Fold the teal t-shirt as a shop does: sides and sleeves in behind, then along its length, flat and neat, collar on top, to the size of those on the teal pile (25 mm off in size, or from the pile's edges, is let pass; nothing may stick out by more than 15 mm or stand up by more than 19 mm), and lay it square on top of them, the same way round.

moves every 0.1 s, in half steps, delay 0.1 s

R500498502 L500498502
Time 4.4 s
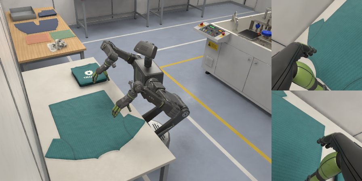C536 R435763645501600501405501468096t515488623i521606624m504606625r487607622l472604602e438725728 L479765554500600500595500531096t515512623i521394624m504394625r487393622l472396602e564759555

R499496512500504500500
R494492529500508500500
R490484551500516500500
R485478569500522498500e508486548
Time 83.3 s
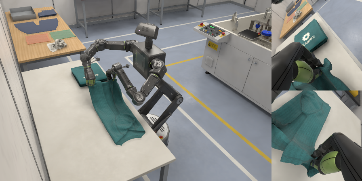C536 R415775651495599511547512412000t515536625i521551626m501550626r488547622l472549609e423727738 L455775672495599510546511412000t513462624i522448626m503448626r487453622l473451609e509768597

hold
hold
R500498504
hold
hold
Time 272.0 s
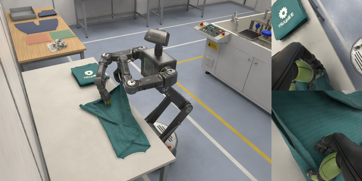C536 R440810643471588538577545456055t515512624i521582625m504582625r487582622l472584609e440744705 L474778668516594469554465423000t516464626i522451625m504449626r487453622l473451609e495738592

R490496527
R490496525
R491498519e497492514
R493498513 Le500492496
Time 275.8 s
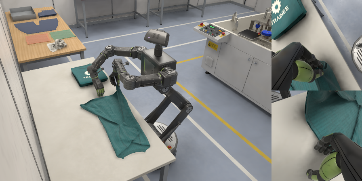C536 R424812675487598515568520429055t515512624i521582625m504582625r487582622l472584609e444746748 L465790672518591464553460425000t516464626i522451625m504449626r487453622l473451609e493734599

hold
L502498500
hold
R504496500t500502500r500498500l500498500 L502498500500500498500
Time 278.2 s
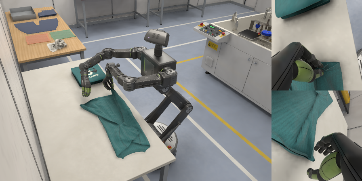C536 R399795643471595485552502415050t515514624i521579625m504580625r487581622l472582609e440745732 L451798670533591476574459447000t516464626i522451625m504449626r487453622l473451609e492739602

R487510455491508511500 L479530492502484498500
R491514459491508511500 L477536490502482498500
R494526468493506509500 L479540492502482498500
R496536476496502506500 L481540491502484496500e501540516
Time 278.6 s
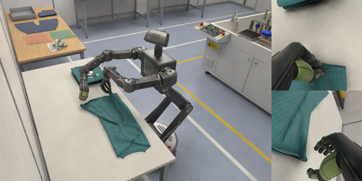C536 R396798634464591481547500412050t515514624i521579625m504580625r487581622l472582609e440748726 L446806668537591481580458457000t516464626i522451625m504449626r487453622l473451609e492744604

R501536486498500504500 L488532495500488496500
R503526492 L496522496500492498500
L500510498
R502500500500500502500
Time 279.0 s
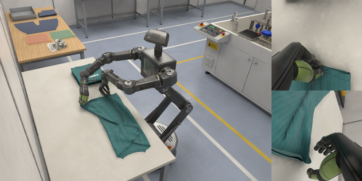C536 R395805631462590480546500411050t515514624i521579625m504580625r487581622l472582609e440752724 L443812667541590485582456463000t516464626i522451625m504449626r487453622l473451609e492750607

hold
hold
hold
R502498498500510500500 Lt501478492i498510496m501506497r500499500l499499500
R502498494500520498500 L502496500t500489495i499500499m500498498r500492501l498493501
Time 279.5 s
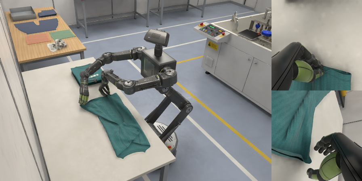C536 R395805631461590480546500411050t515514624i521579625m504580625r487581622l472582609e440752724 L443812667541590485582456463000t516464626i522451625m504449626r487453622l473451609e492750607

R502498494500522498500 L500496500t499504498i499488500m500487499r500487501l499486501
R502498494500520498500 L498496502t499511499i500482501r500478501l499482500
R502500494500518498500 L498496504t499513500i499482500m500485500r500484500l501486499
R502500494500516500500e498486496 L496496504t500509500i500489499m500492500r500492499
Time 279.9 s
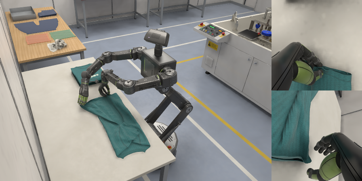C536 R395806630460591486532500405050t515514624i521579625m504580625r487581622l472582609e440750724 L442812667541590485582456463012t515467624i521442626m504439625r487439623l471437610e492750607

R502502496500514500500 L490494507500500502500t500503500i500497499m500496500
R502502496500512500500 L485492509502500502500l501499500
R502502496500510500500 L481488511502502504500
R500504498500508498500 L483484515504504506500t500499500
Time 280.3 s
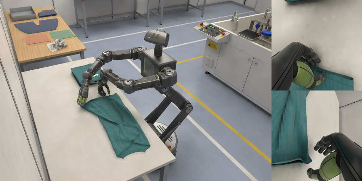C536 R394806629459591490522499402050t515514624i521579625m504580625r487581622l472582609e439748723 L440811669540590485582457463029t515475624i521431625m504431625r487431622l472430609e491750610

R500508498500508498500 L491476515507508508500
R502510498500508500500 L501468510507512510500
R502510498502506500500 L509460509507516512500
R502510498502504500500 L511456511509520513500
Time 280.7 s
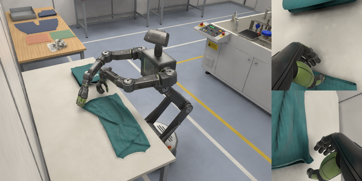C536 R393809629459591493515499401050t515514624i521579625m504580625r487581622l472582609e439748722 L437807672535593486582463456028t515475624i521432625m504431625r487431622l473430609e491748611

R502512498500504500500 L513462509511522513500
R502512498500504500500 L515472507511522513500
R502508498 L516484505511522511500
R502506500500502500500 L518492503509520509500e506502475
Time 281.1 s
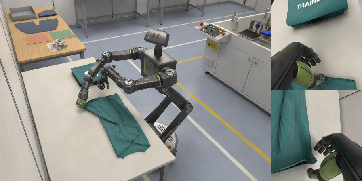C536 R393812629460591495512500401050t515514624i521579625m504580625r487581622l472582609e439749721 L439799675523597489577475441028t515475624i521432625m504431625r487431622l473430609e492747605

R502504500 L518494501507518510500
R502502500 L518494501507518510500
R502502500 L520496498509518509500
R504502500 L522496494509518509500
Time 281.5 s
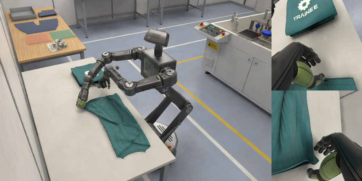C536 R393813629460591495511500401050t515514624i521579625m504580625r487581622l472582609e440750721 L442798675514599491569484429028t515475624i521432625m504431625r487431622l473430609e494748599

R504502500 L523496492507518510500
L525496492507518508500
R502500500 L527496492507518508500
L529498490507518508500
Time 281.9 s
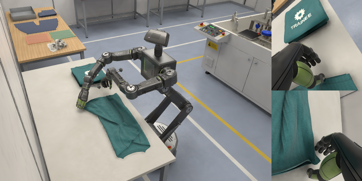C536 R393814629460591495511500401050t515514624i521579625m504580625r487581622l472582609e440750721 L446798674506600496559493419028t515475624i521432625m504431625r487431622l473430609e497751592

L529498486505518508500
L527498486504516506500
L519498491504510504500
hold
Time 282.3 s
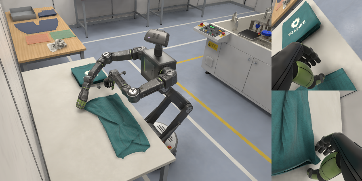C536 R393814629460591495511500401050t515514624i521579625m504580625r487581622l472582609e440750721 L452798672500600499548499412028t515475624i521432625m504431625r487431622l473430609e500753586

hold
hold
Rt500505500i500495500m500495500r500495500l500494500
hold
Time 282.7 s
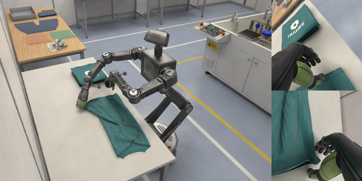C536 R393814629460591495511500401050t515514624i521579625m504580625r487581622l472582609e440750721 L452798672500600500547500411028t515475624i521432625m504431625r487431622l473430609e501754585

Rt500505500i500495500m500495500r500494499l500494500
Rt500504500i500495500m500495500r500494499l500494500
Rt500503500i500495500m500495500r500494500l500494500
Rt500503500i500495500m500495500l500494500
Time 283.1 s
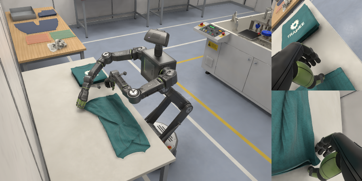C536 R393814629460591495511500401038t515520624i521573625m504573625r487573621l472574609e440750721 L452798672500600500547500412028t515475624i521432625m504431625r487431622l473430609e501754585

Rt500504500i500495500m500495500r500495500l500495500
Rt500504500i500495500m500495500r500495500l500495500
Rt500504500i500495500m500495500r500495500l501495500
Rt500504500i500495500m500495500r500495500l501495500
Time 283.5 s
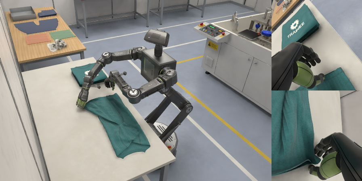C536 R393814629460591495511500401028t515524624i521566625m504567625r487567622l472567609e440750721 L452798672500600500547500412028t515475624i521432625m504431625r487431622l473430609e501754585

Rt500504500i500495500m500495500r500495500l500495500
Rt500504500i500495500m500495500r500495500l500496500
Rt500505500i500495500m500495500r500495500l500495500
Rt499505500i500495500m500495500r500495500l500495500
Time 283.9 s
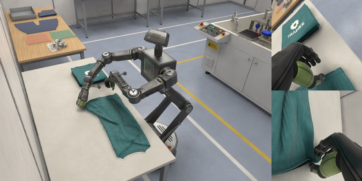C536 R393814629460591495511500401017t516529624i521560625m504560625r487561622l472561609e440750721 L452798672500600500547500412028t515475624i521432625m504431625r487431622l473430609e501754585

Rt499505500i500495500m500495500r500495500l500495500
Rt500505500i500494500m500495500r500495500l500495500
Rt500505500i500494500m500495500r500494500l500495500
Rt500505500i500494499m500495500r500494500l500495500
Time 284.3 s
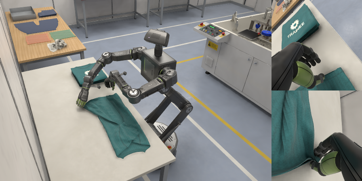C536 R393814629460591495511500401005t515534624i521554626m504554626r487554622l472555609e440750721 L452798672500600500547500412028t515475624i521432625m504431625r487431622l473430609e501754585

Rt500506500i500494499m500494500r500494500l500496500
Rt500507499
Rt500508498i499495498m500497498
Rt501517494i499490496m500495496
